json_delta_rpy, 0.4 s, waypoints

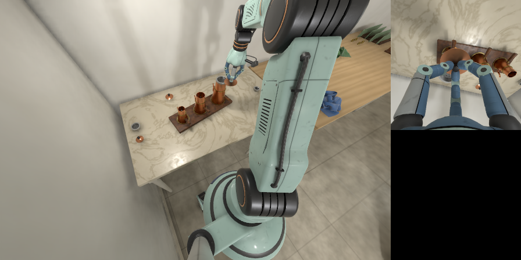R 485 -241 252, -1 0 -100, 16 99 0, 10, tips 0 -13 146, 11 6 147, -11 5 147. Base. Camera 30 181 701, 47 -22 -86, -42 -91 0

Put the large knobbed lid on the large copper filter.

{"arm": {"position": {"x": 67.9, "y": 2.7, "z": 11.5}, "rotation": {"roll": -0.2, "pitch": -0.3, "yaw": 0.0}, "grip": 0.00, "thumb": {"thumb_x": 0.0, "thumb_y": 7.8, "thumb_z": -3.8}, "index": {"index_x": -12.5, "index_y": -5.5, "index_z": -6.4}, "middle": {"middle_x": 12.6, "middle_y": -6.3, "middle_z": -7.0}}, "base": {"forward": 0.7, "left": -0.1, "turn_left": 0.0}}
